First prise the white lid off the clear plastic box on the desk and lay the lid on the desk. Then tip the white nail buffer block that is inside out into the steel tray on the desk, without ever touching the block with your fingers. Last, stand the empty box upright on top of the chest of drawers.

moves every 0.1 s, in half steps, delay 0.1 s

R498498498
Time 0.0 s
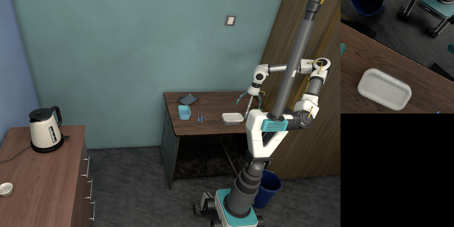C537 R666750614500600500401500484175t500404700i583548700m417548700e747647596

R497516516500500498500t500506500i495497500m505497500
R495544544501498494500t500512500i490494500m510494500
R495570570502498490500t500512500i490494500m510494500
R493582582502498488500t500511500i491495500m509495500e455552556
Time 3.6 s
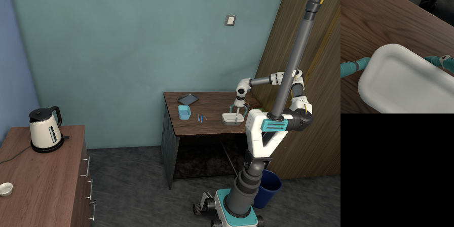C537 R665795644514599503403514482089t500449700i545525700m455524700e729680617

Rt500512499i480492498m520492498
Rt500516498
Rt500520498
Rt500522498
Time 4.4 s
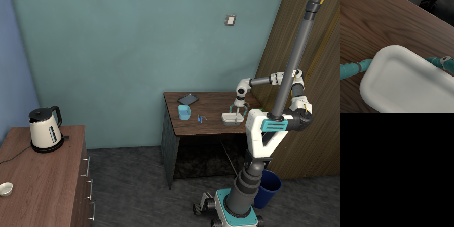C537 R665795644514599503403514482086t500454699i544527700m456527700e729680617

R494504497503500482500
R492502499503500478500
R492502497503500480500t500498500
R494500497503500482500t500496500
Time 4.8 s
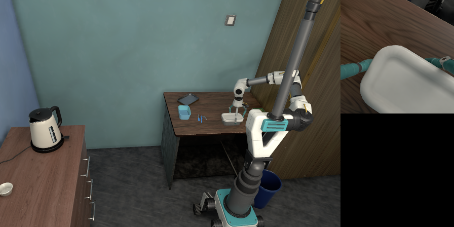C537 R664795644523597504405524482085t500452700i543525699m457524699e722679619

R496500497503500482500t500496500m518491499
Rt500502499i482494499m518495499
Rt500508499i482496499m517497499
Rt500515498
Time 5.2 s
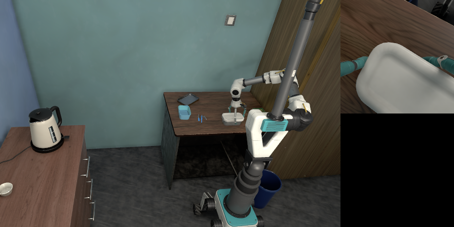C537 R665795644529596505406529482087t500447699i543523700m458523700e717679619

hold
hold
Rt500507501
Rt500480499i518511499m481511499
Rt500476499i521512499m479512499
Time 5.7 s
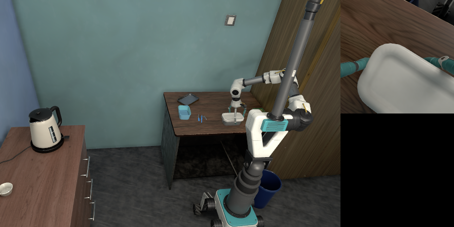C537 R665795644529595505406530482102t500440699i548529700m452528700e717679619

Rt500476498i521512498m479512498
Rt500487500i514507499m485508499
Rt500499501i502501500m497502500
Rt500504501i498499501m502499501
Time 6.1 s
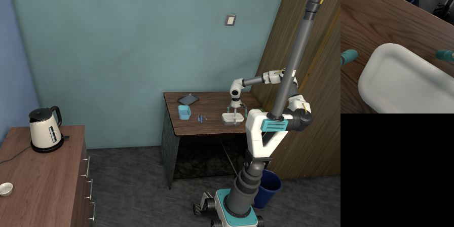C537 R665795644530595505406530482140t500424699i566538699m434538699e716679619

Rt500506501
Ri497499501
hold
hold
R497490495498502510500
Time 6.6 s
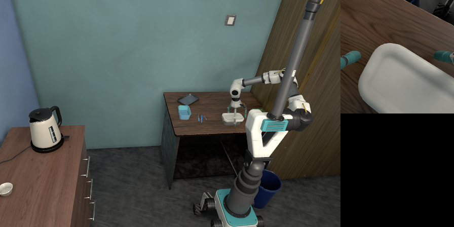C537 R665795644530595505406530482131t500428700i562536700m437536699e716679619

R495480495497502522500
R497474495495502530500
R497472495495500534500
R495472495495500534500
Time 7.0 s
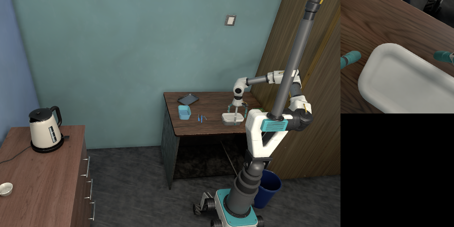C537 R663792643516599503403516483131t500428700i562536700m437536699e727678618

R495474495495500532500
R496480497497500522500
hold
R496494497499500504500
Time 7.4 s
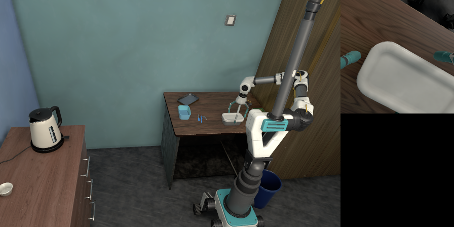C537 R662789643501600500402501482131t500428700i562536700m437536699e737680615

R496498497
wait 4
R500500498
hold
hold
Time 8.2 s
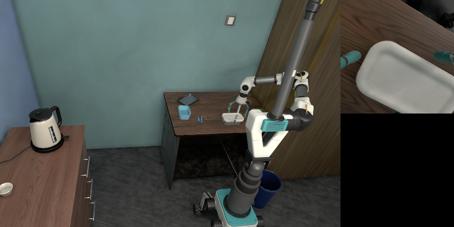C537 R662789643501600500402501483131t500428700i562536700m437536699e738680615

R498498498
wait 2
Rt500509500i485491501m515491501
hold
Ri487492501m514492501
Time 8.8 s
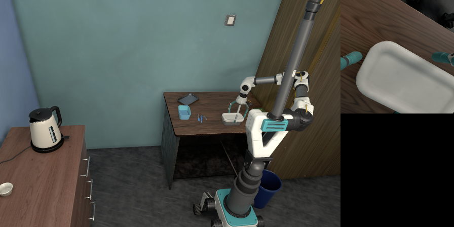C537 R662789643501600500402501483113t500435700i553530701m446531700e738680615

Rt500503500i489494500m515492500
Rt500505500i487493500m515493500
Rt500507500i486494500
Rt500510500i486495500m513495500
Rt500511500
Rt500512500m513494500
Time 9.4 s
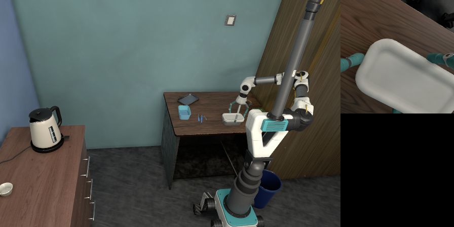C537 R662789643501600500402501483110t500436699i553529701m447530700e738680615

hold
hold
R498478498
R498460498
R498444498
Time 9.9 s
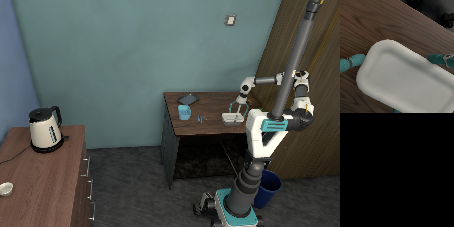C537 R662788643501600500402501483110t500438699i553530701m447530700e738679614

R498442498e506472491
R498458498
hold
hold
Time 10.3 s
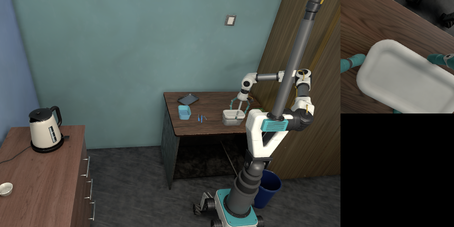C537 R662779643501600500402501483110t500438699i553530701m447531700e739675613

hold
R492498537
R486496577
R481498608
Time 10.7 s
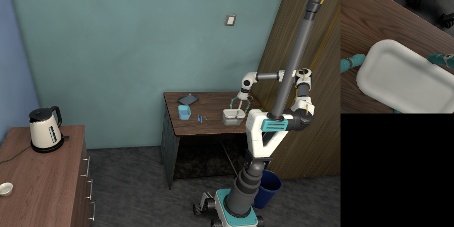C537 R661779646501600500402501483110t500438699i553530701m447531700e737676614

R479498616
R479498616
R480500612
R482512600
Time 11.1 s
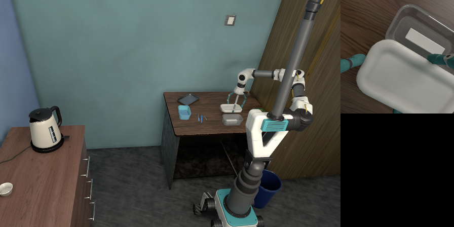C537 R658779666501600499402501483110t500438699i553530701m447531700e727682618

R484528585502498500500
R489552559
R494574536
R497582516
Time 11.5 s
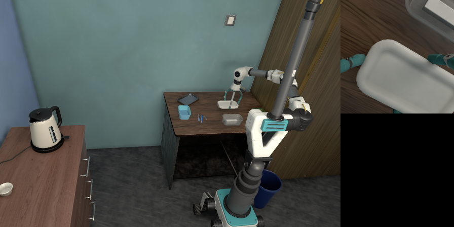C537 R656785680501600499402501482110t500438699i553530701m447531700e718690621

R499578504
R498560500
R498544498
R498524498
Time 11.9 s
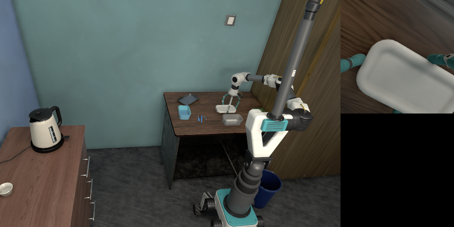C537 R656799681501600500402501482110t500438699i553530701m447531700e716697622

hold
hold
hold
Rt500488500i509505500m491505500
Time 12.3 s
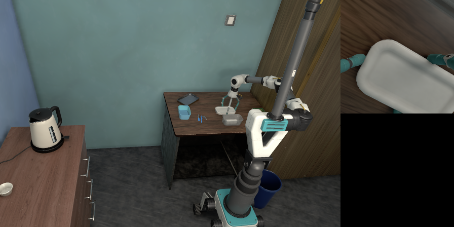C537 R656801681501600500402501482110t500438699i553530701m447531700e715698622

Rt500484498i512507499m488507499
Rt500483498i515509498m485509498
Rt500491499
Rt500501502i502501500m499501500
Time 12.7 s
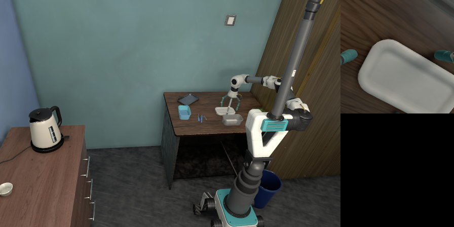C537 R656801681501600500402501482144t500420697i567539699m433539699e715698622

Rt500505502i497498501m503498501
Rt500505501i497498500
Rt500503500i498499500m502499500
hold
hold
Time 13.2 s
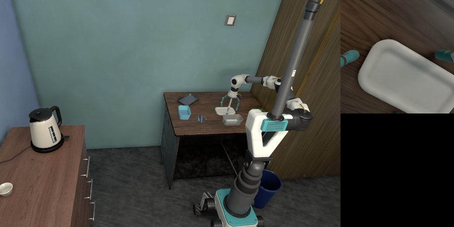C537 R656801681501600500402501482135t500426699i564537700m436537700e715698622

hold
R498460498
R499422496e509452495
R502396490500500502500e521440493
R506398477499500504500
R511420457498500512500
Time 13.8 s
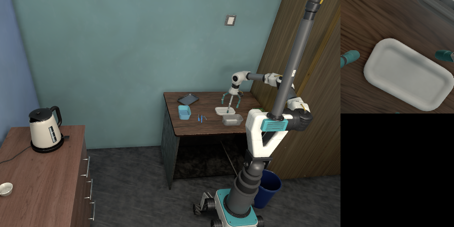C537 R656789681500600500402500482135t500426699i564537700m436537700e719689621

R516440436497500518500
R522460412494502525500
R527476397493500529500
R530486389493500531500
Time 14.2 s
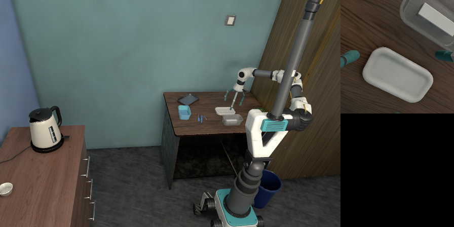C537 R659779667487599498402487482135t500426699i564537700m436537700e737684616

R531488385493500533500
R529488385493500533500
R526490391493500531500
R518492424495500521500
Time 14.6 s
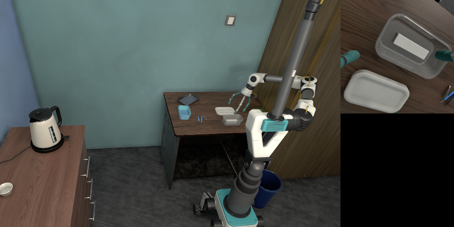C537 R662777650470595496406470483135t500426699i564537700m436537700e760688605

R509494459496500512500
hold
hold
hold
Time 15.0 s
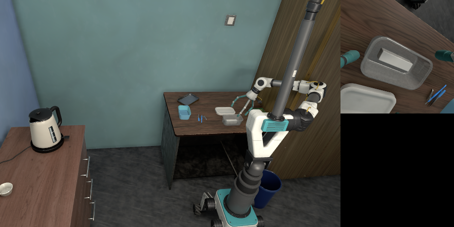C537 R664776643463593494409463484135t500426699i564537700m436537700e765690602

hold
R498528498t500506500i496498500m505497500e500510502
R500556498500502500500i491495500m508495500e495520505
R500572498t500506500i496498500m504497500
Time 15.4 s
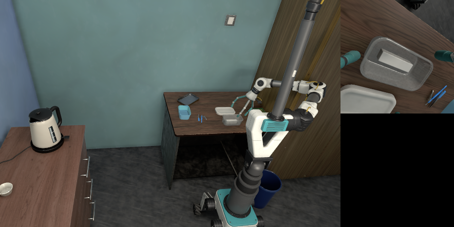C537 R664781643463593494409463484126t500431699i560535700m440535700e764691602

R500570498t500505500i496498500m504498500
R499566496t500506500i495497500m505497500
R499560496500500500500t500515500i483490500m518490500
R500540498t500502500i498499500m502499500
